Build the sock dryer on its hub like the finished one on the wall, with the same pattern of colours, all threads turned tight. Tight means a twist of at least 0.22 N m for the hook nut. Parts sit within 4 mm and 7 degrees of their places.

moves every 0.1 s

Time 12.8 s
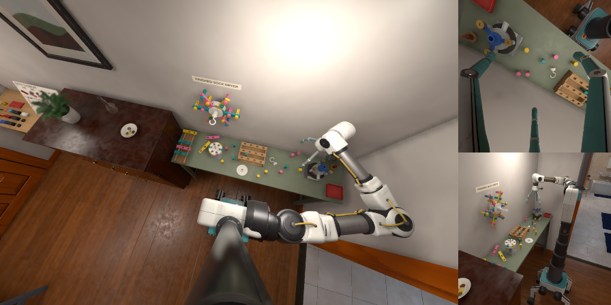C568 R619720331500600500402500522175t500404700i583548700m417548700e641654242

R499499499
hold
hold
R498498499
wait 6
B499503500
B496511499
B492524497
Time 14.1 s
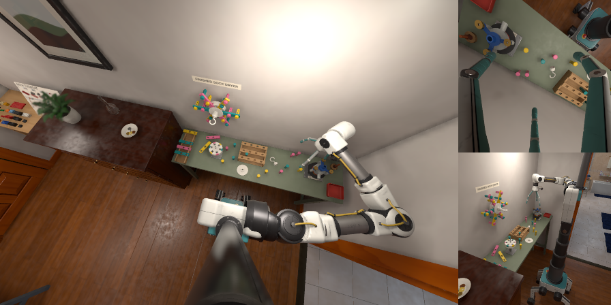C568 R617721331499600500402499522175t500404700i583548700m417548700e639654243

B488536496
B485546495
B482554494
B480560493
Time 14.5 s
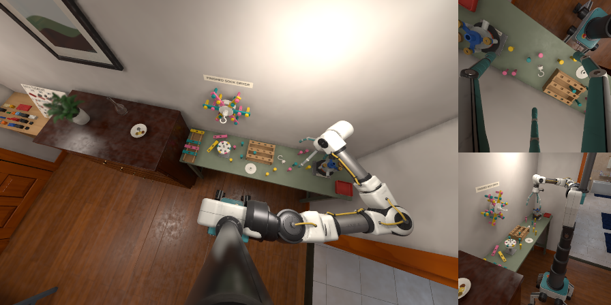C568 R615720331500600500402500522175t500404700i583548700m417548700e641654245

B479563493
B479564493
B479563493
B480559493
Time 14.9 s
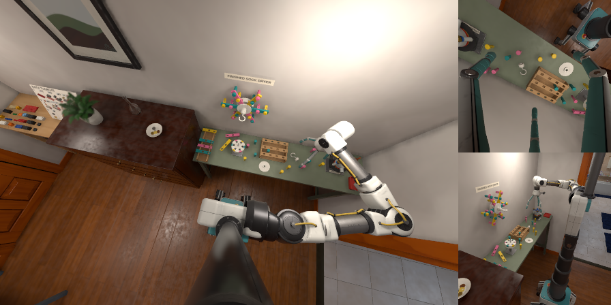C568 R618720331500600500402500522175t500404700i583548700m417548700e645654244

B482554494
B485546495
B488537496
B491526497
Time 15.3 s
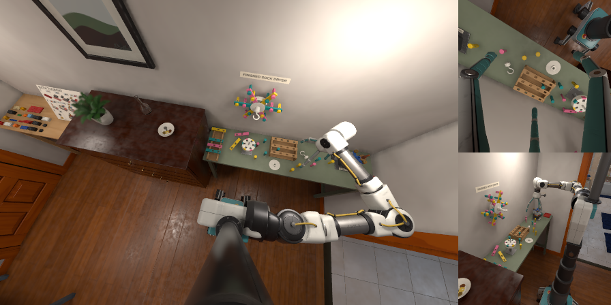C568 R621720330500600500402500522175t500404700i583548700m417548700e646654242

B495514498
hold
hold
hold
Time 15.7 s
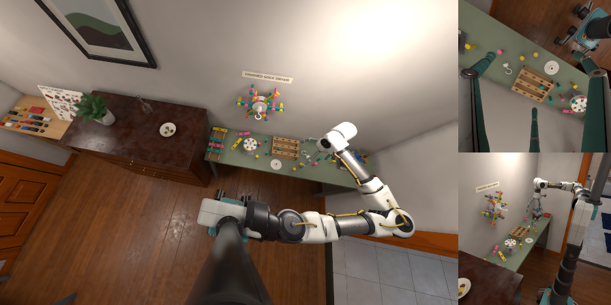C568 R621721330500600500402500522175t500404700i583548700m417548700e643654241

hold
hold
hold
hold
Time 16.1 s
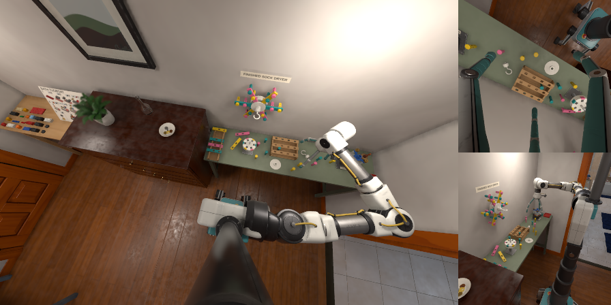C568 R619721331500600500402500522175t500404700i583548700m417548700e641654242

hold
hold
hold
R499499499
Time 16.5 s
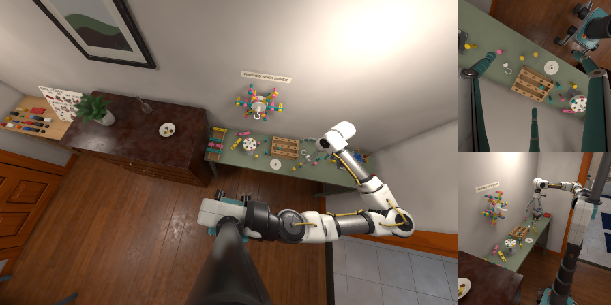C568 R619720331500600500402500522175t500404700i583548700m417548700e642654242

R499502499e500506498
R498509499e499516499
R498518499e500527499
R498525499e500535499
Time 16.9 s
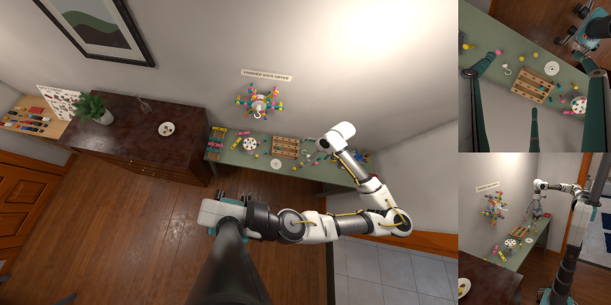C568 R619721330500600500402500522175t500404700i583548700m417548700e642655242

R499532499e500538499
R499534499e500539498
R499533499e500537499
R498530500e500536499
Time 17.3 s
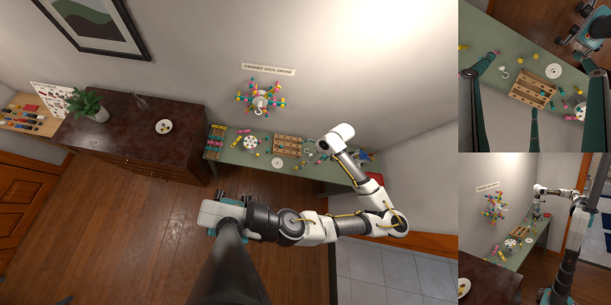C568 R619722329500600500402500522175t500404700i583548700m417548700e641659241

R498527500e500533499
R498524500e500530499
R499521499e500526499
R498521499e500525499
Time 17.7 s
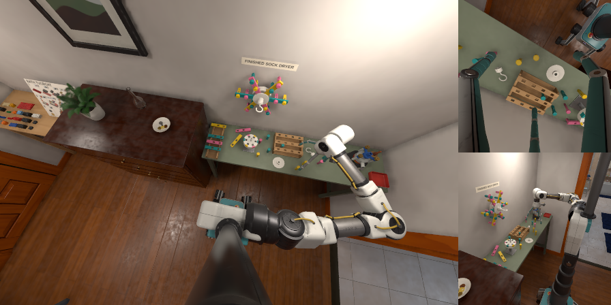C568 R618723328500600500402500522175t500404700i583548700m417548700e641661240

R498519499e501523499
R498521499e501526499
R499519499e501529500
R499514499e501527499
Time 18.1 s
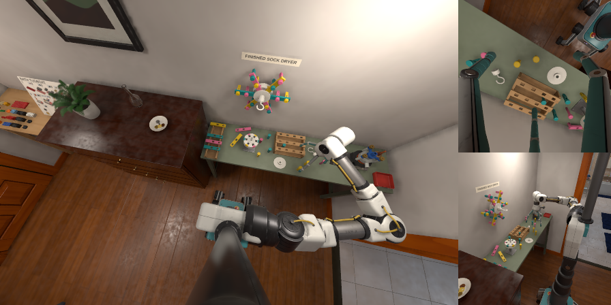C568 R617721324500600500402500522175t500404700i583548700m417548700e640660236

Re500518500
hold
hold
hold
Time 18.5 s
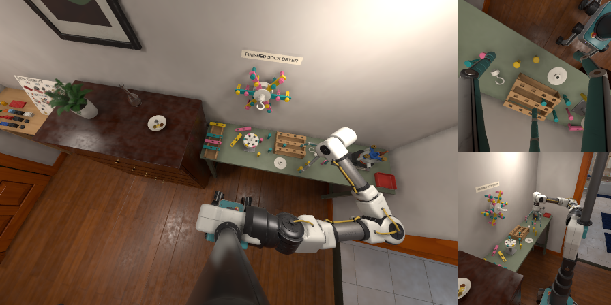C568 R617720323500600500402500522175t500404700i583548700m417548700e640663236

hold
R497499501501499500500
R489492507504494500500t500506500i495497500m505497500
R477485515507487500500t500512500i490494500m510494500
R463477526512479499500t500512500i490494500m510494500
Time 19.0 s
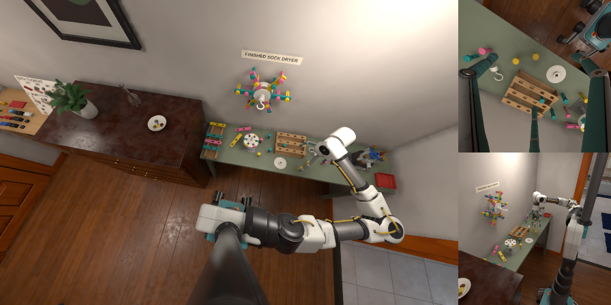C568 R614718326500600503401499516165t500411700i577544700m423544700e640663237

R451474534516472498500t500511500i491495500m509495500
R444472540518468496500t500511500i490495500m510495500
R440472542519466495500t500511500i491495500m509495500
R436476541518466494500t500511500i491495500m509495500
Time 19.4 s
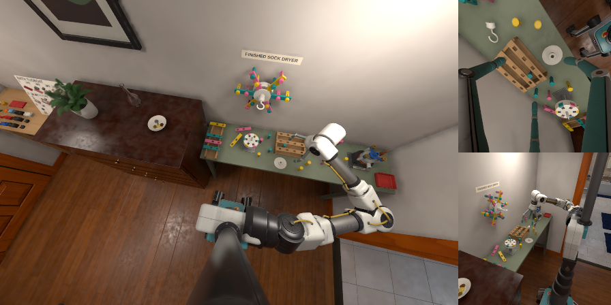C568 R598710340499598522402503482135t500427700i564537700m436537700e638668247

R432481539516467494500t500511500i491494500m509494500
R428490535512470494500t500511500i491494500m509494500
R426498532508473495500t500511500i490494500m510494500
R424507527504476496500t500511500i490495500m510495500
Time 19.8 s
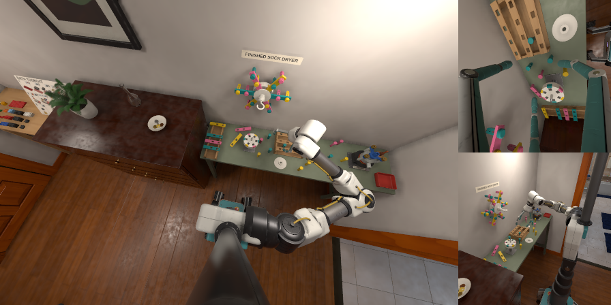C568 R575705353495593536415515449107t500441700i552530700m448530700e632675265

R424514523501478498500t500511500i490495500m510495500
R423519519498479499500t500512500i490494500m510494500
R423522517497480500500t500512500i490494500m510494500
R424523516496481500500t500512500i490494500m510494500
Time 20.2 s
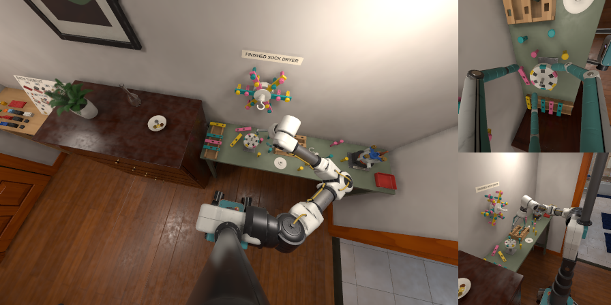C568 R549711361489594533431516430076t500457700i539523700m461523700e621682284

R424523516496481501500t500512500i489494500m511494500
R424523516497481501500t500506500i489494500m511494500
R424524516497481501500t500506500i495497500m505497500
R425527516497481500500t500502499
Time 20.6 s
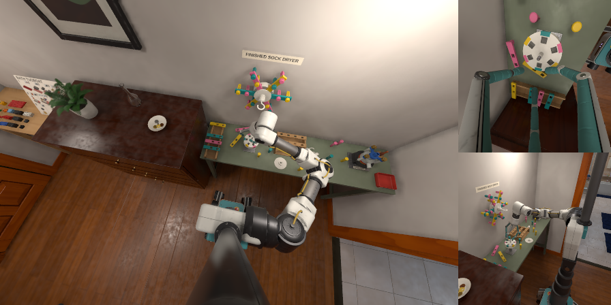C568 R524719366482595525448512415050t500468700i527516700m473516700e606686300

R428533517495482498500t500509498i492495498m508495498
R440546517492485491500t500501500i498499500m502499500
R455557516489488483500t500504499i494496498m506496498
R480559516491490474500t500497501i502501501m498501501
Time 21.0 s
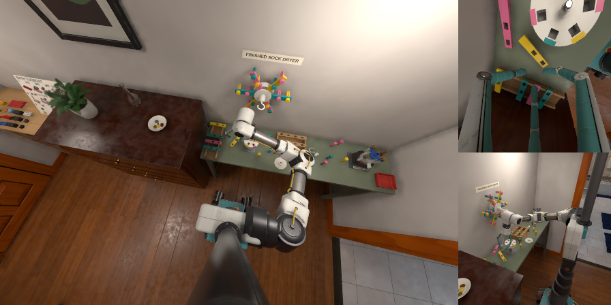C568 R504734371486598512466507406040t500473699i523513699m477513699e586688312

R500551516496490471500
R513538514501491475500i503502501m497502501
R516526510504493483500
R512515505503496491500
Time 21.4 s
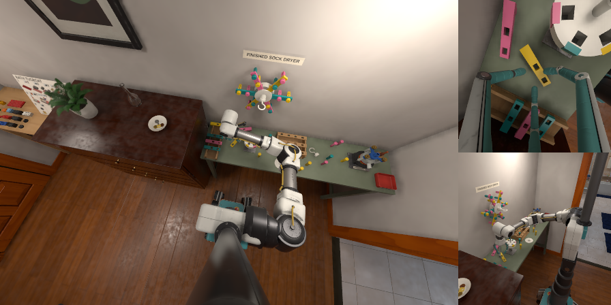C568 R508749376514599509478512403045t500471700i525514700m475514700e574686318

hold
R502501500501500498500
hold
R499499499
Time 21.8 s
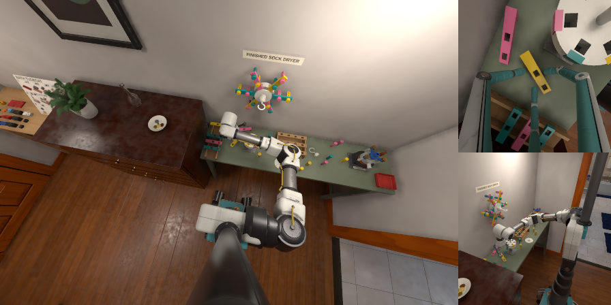C568 R510751376517598511480514403045t500471700i525514700m475514700e574687318

hold
hold
hold
R497498499
hold
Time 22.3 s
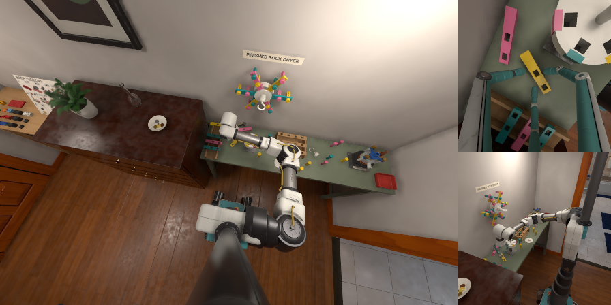C568 R510751376518598511480514403045t500471700i525514700m475514700e573687318

hold
R498499499
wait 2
R498506498
R498513498500501501500
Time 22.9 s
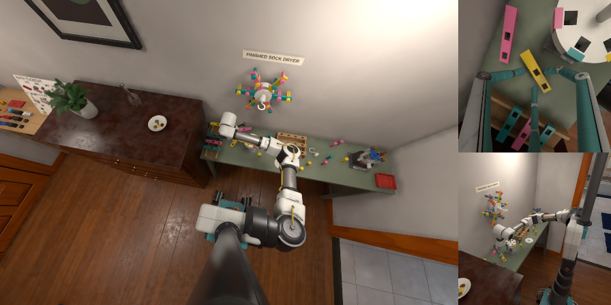C568 R509751376518598511480514403045t500471700i525514700m475514700e573687318

R498518498
R499517499t500503500i497499500m503499500
R499513499t500505500i495497500m505497500
R499509499t500505500
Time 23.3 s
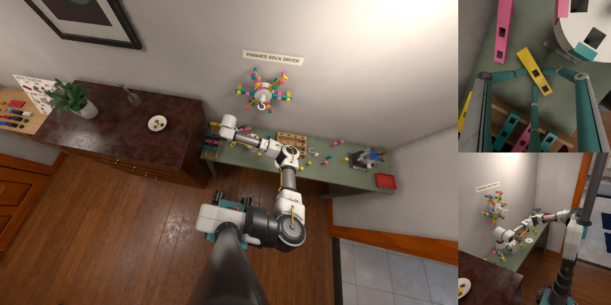C568 R509757376517598510479514403039t500474700i522513700m478513700e573690317

R499505499t500505500i496497500m504497500
Rt500504499i495497499m504497499
R499501499t500508498i489494497m510494497
Rt500512496i483490494m516492494
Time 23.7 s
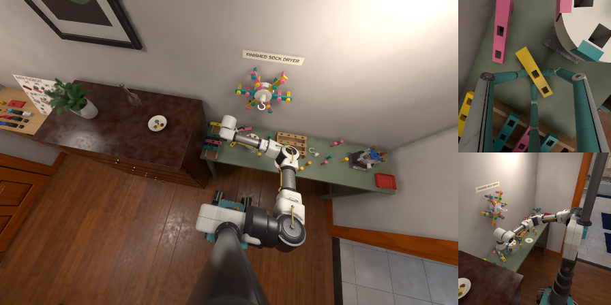C568 R509759376517598511479514403030t500479699i520511700m482509699e573690317

Rt500512496i482489493
Rt500512497i479487493m513497497
Ri481488493m511500498
hold
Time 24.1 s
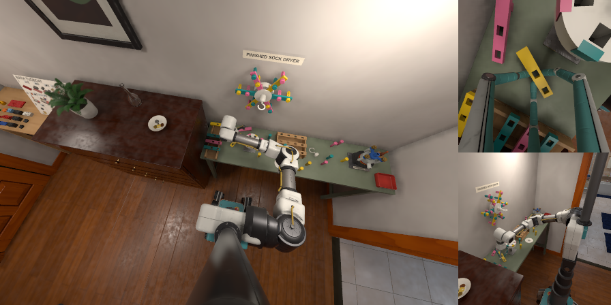C568 R509759376517598511479514403024t500483698i520512699m486505698e573690317

Rt500508498i484488494m510502498
Rt500505498i487489495m507504499
R499493499t500503500i490491497m504506500
R500480499499500500500t500502500i491492497m503505500
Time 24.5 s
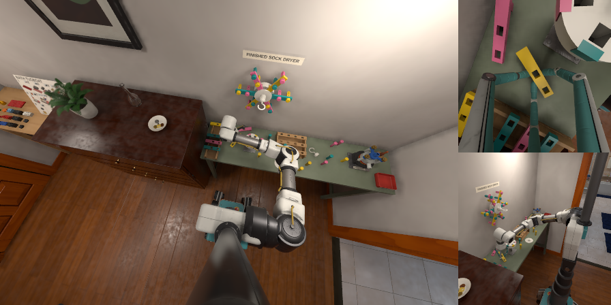C568 R509759376517598510479514403024t500483698i520512699m486506698e573690317

R500463498499499501500t500503499i489494497m503499499e507476508
R501448496498499502500t500502499i490495497m502499499e512460511
R504439490497499503500t500501500i492496498m501500500e519444512
R508436482495500503500t500501500m502502500e525435508
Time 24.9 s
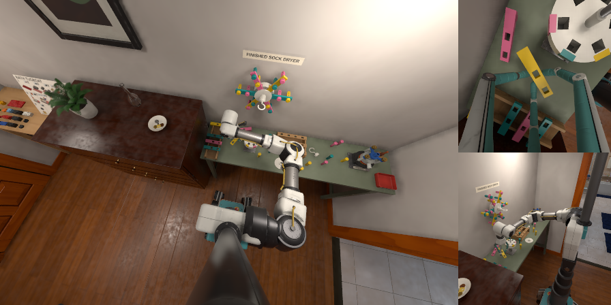C568 R509744375515599509480512403026t500482699i520512700m485506698e577679320

R512440470494499504500t500503499i491494497m504501499e533435501
R518450457493499504500t500503499i492494498m504501499e540446492
R521463449493499505500t500502499i493494498m503502499e544468484
R522477447492499505500i492494498e543485480
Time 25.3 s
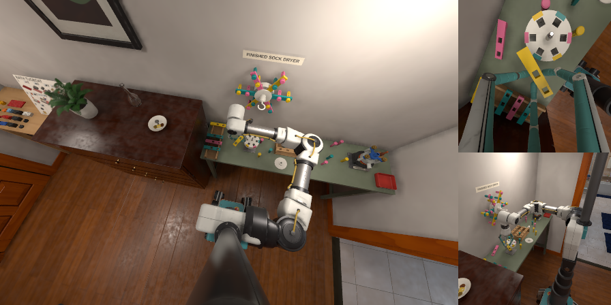C568 R515727362510599503480505402026t500482698i520512700m486506698e589660318

R519491455493499505500
R513504468494500504500t500505499i489492497m506499499
R507510482496500502500t500507498i486491495m508498498
R502509491
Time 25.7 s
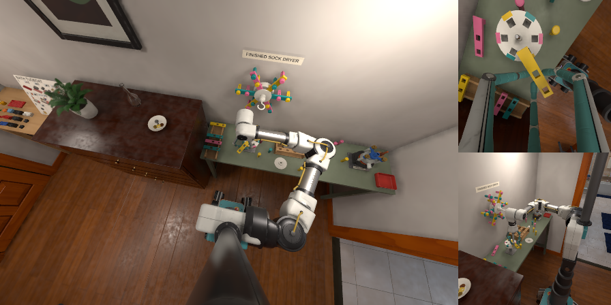C568 R519725350505600497481498402025t500482698i520512700m486506698e598661313

Rt500505499i488492496m506500499
Rt500503499i489492497m505501499
Ri490493497m504502499
Rt500502499i492493497m503502499
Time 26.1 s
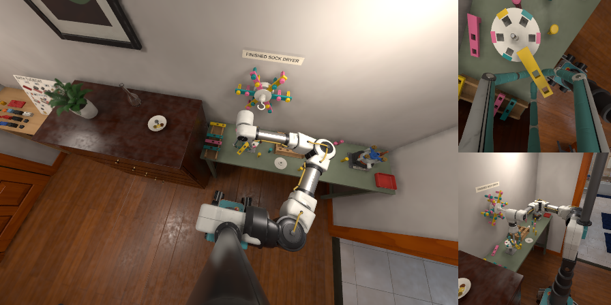C568 R519727349505600496481497402025t500482698i520512700m486506698e598662313

Rt500501500i492494498m502503500
R499499501499500500500t500503499i490493497m504501499
R499500501497499501500t500506499i487491496m508499499
R499502501m507499498
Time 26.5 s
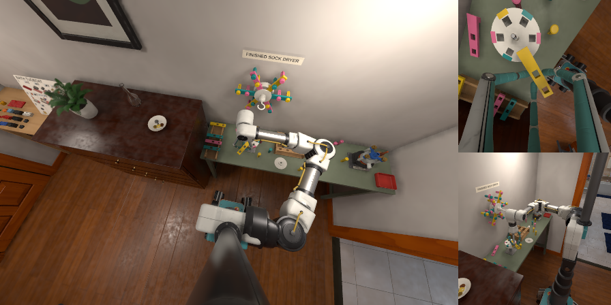C568 R519727349504600494481495402025t500482698i520512700m486506698e598662313

R499504501t500505499m506500499
R499505500500500500500t500503499i490493497m504502499
R499505499t500501500i492494498m502503500
R499504499t500499500i494495498m500504500
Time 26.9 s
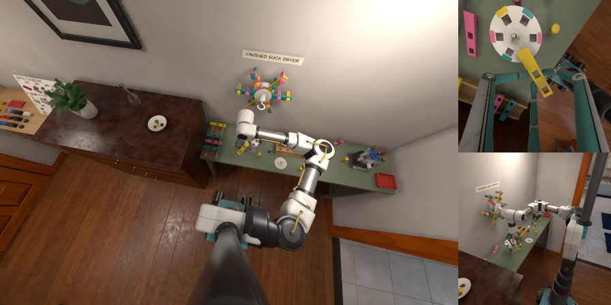C568 R519729349504600493482494402025t500482699i520512700m486506698e598663313

hold
Rt500499500i495495498m500504500
Rt500502499i493494497m504501499
Rt500505499i489491497m508498498
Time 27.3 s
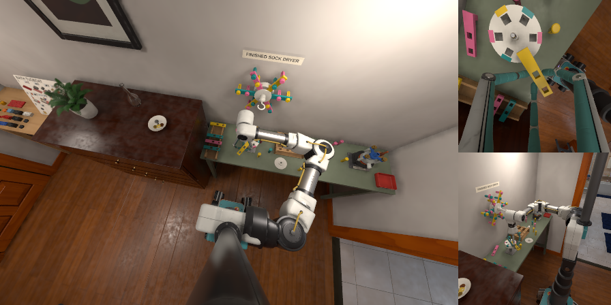C568 R519730349504600493482494402027t500482698i520512700m484508698e598663313

Rt500507498i486490495m511496496
R499497499t500508498i484488494m513496496
R499493499t500506498i485489495m510498497
R499491499t500504499i487490496m507500499
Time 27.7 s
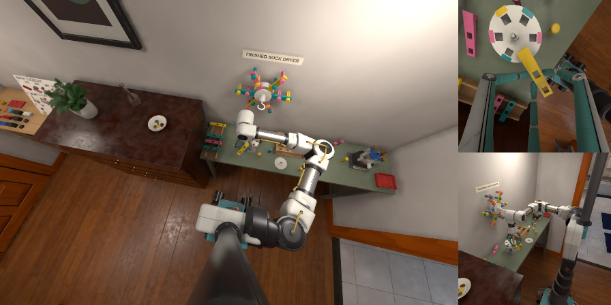C568 R519729349504600493482494402023t500483698i520512700m487505697e598663313

R499492499t500503499i488492496m505502499
Rt500502500i489493497m504502500
Rt500502500i490493497m503503500
Rt500502500
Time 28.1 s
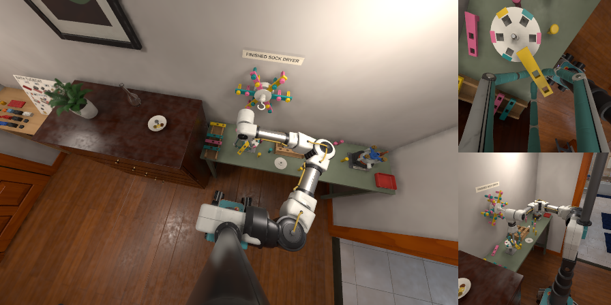C568 R520728349504600493482494402025t500482699i521512700m486506698e598662313

Rt500501500i492494498m502503500
Rt500499500i494495498m500504500
R498498500498501501500i494496498m499505500
R499498500497502502500t500499500i495497499m498503501
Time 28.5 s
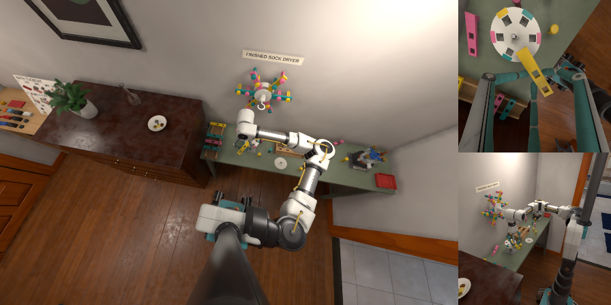C568 R519727349504600493481493402027t500481699i521512700m485507698e598662313

R499500500t500502500i492496498m502500500
R499503500t500506498i488493496m508497497
R499506499499500501500t500507498i487493496m510496497
R499506499t500504498i489493496m507499498
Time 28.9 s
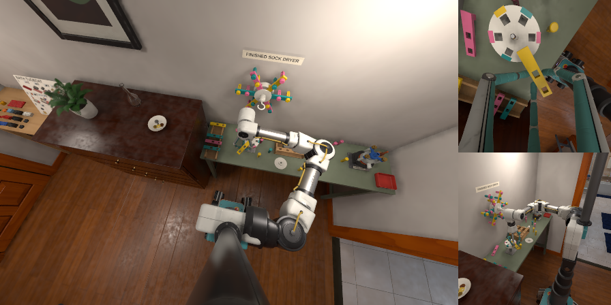C568 R519728349502600490480491402025t500483698i520512700m485506698e598663313

R499504499t500503499i490493497m506500499
Ri490494497m505501499
Rt500504499i488493496m507500498
Ri488492496
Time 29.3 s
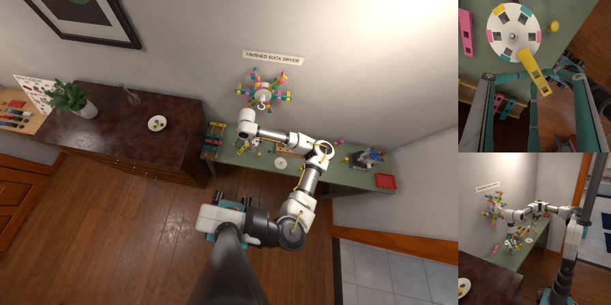C568 R519730349501599490480490402025t500483698i520512700m486506698e598664312

hold
Rm508500498
R499497500
R499493500
R499490499
hold
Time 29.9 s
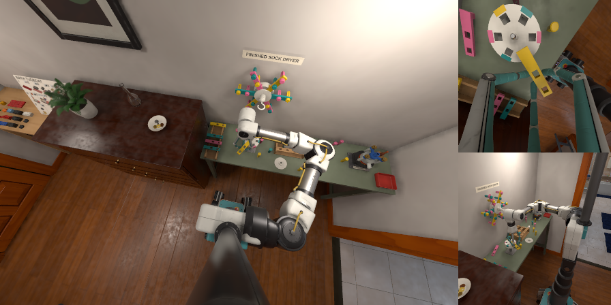C568 R519728349501599490480490402025t500483698i520511700m486506698e598663312

hold
hold
Rm507501498
hold
hold
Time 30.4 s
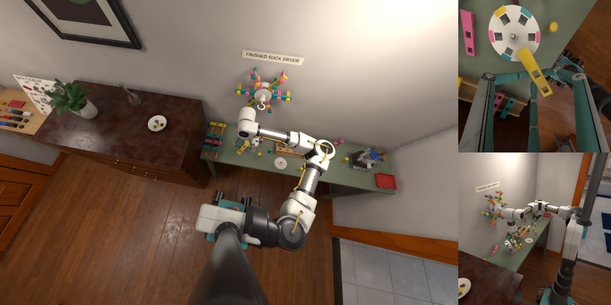C568 R519727349501599490480490402025t500483698i520511700m486506698e598662312

R499500499500499499500
R499501499i487491496m508501498
R499502499t500505499
R499504499500499500500
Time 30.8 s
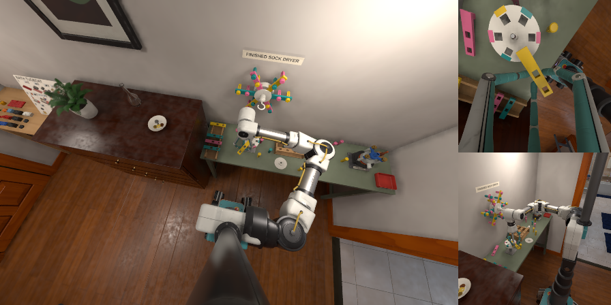C568 R519728349502599490481490402025t500483698i521511700m486506697e598663313

R499505499
R499505499t500504500i487492496m507501499
R499503499t500503499i488494496m504499499
Ri489495497m503500499
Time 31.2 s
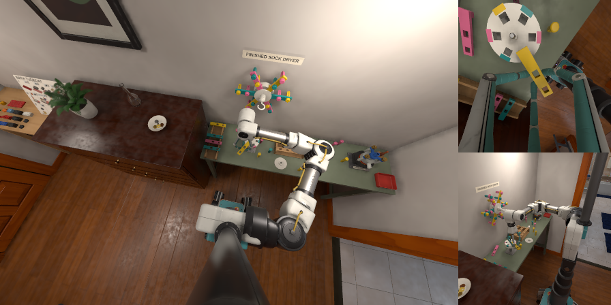C568 R519730349502599489482490402025t500483698i520512700m486506698e598664312

Rt500501500i492495498m502501500
Ri493495498m502502500
Rt500502499i492494497m504501499
Rt500502499i493495498m503502500
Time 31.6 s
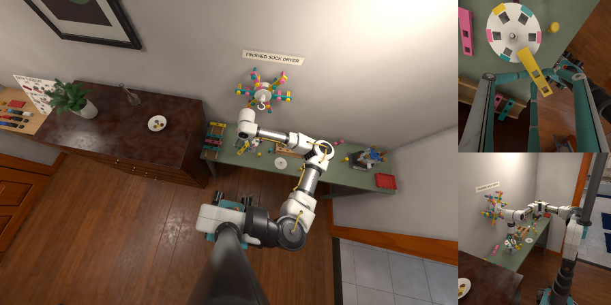C568 R519730349502599490482490402026t500482698i521511700m485506698e598664312

R498500500t500500499i495497499m501503501
R498503499500500499500t500502500i492495498m503502500
R498505499i491494497m505500498
R498506499501501499500t500504500i490493497m506499498
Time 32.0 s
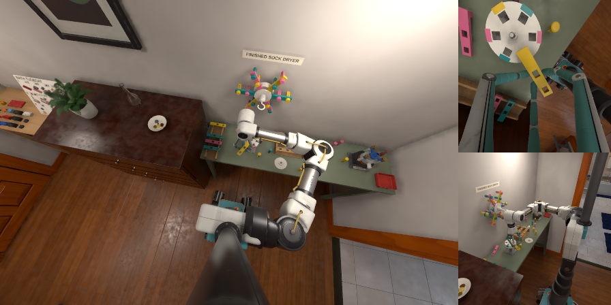C568 R519731349502599489482490402025t500482699i521511700m486506698e598664313

R498506499501501499500t500503499i491494497m504501499
R498506499t500501499i492496497m502502500
R499505499501500499500t500500499i494496498m500503500
Rt500499500
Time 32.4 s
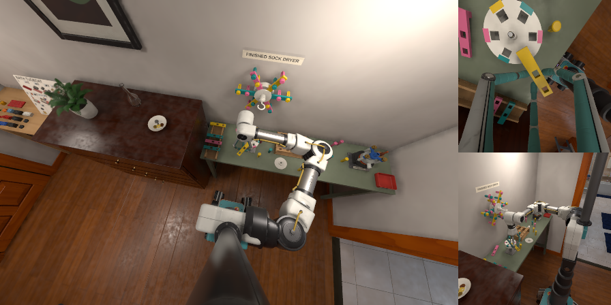C568 R519733349503599490481491402026t500482698i521512700m485506698e598665313

Rt500503500i491494498m505501499
Rt500507498i486491495m510498497
Rt500510497i482489494m513496496
Rt500507498i484490495m510498497
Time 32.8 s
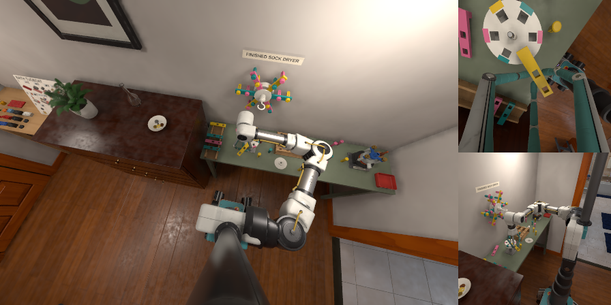C568 R519733349503600491481492402023t500484698i521511700m487505697e598666312

Rt500504499i489493497m506499499
Rt500501500i496498499m501500500
Rt500499500i501500500m499501500
Rt500498500i501501500m499501500
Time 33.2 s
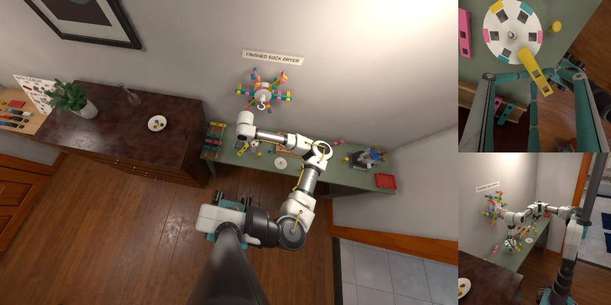C568 R519733349503600491481492402026t500482698i523512700m486506698e598666312

Rt500498500i501501500m498501500
Rt500497500i501501500m498502500
Rt500493500i504502499m493504500
Rt500492501m492506501
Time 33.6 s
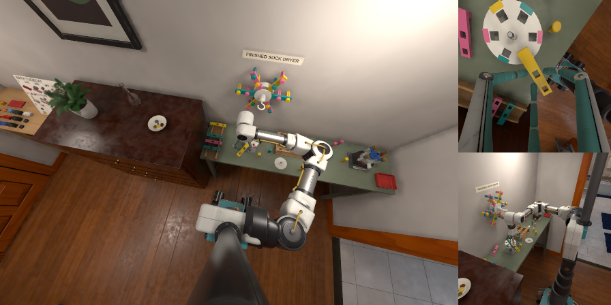C568 R519733349503600491481492402037t500476698i525514700m481509698e598666312

Ri501501500
Rt500497501i499500500m496504501
Rm498502501
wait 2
R501486498t500505500i495498500m504498500
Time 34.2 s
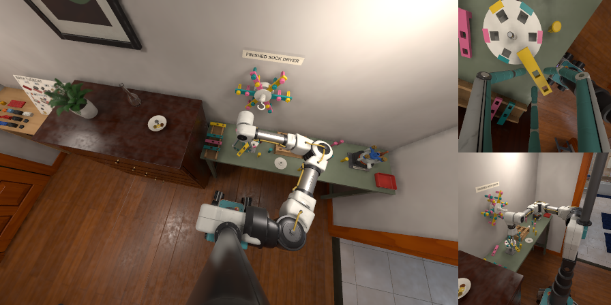C568 R519733349503600491481492402044t500472699i525514700m475514699e598666312

R506473497501499501500
R521462493503498503500t500501500i498499500m502499500
R538460489505496505500t500505498i493496498m507496498
R553465488506493505500t500501500i499499500m501500500
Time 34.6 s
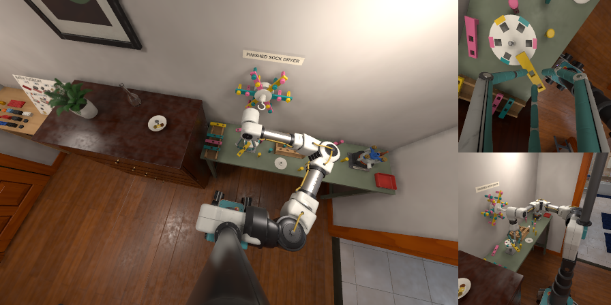C568 R525724347501600494483494402034t500477699i520512699m480511699e605661308

R559474492507490502500t500500501e551486455
R553499504506486493500t500498501
R545524517504485486500
R545539522499490487500
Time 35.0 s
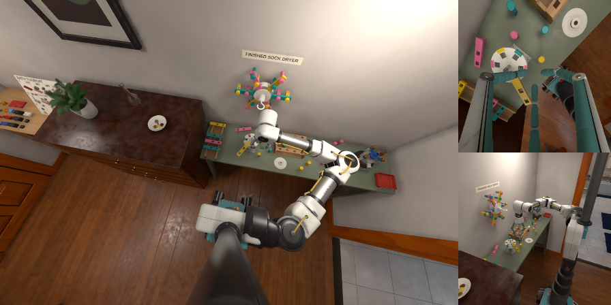C568 R543721349504600501497501400034t500477700i520511699m480512699e615659298

R552540520495497495500
R559532512493505503500
R559524505492508509500
R545521502493508508500
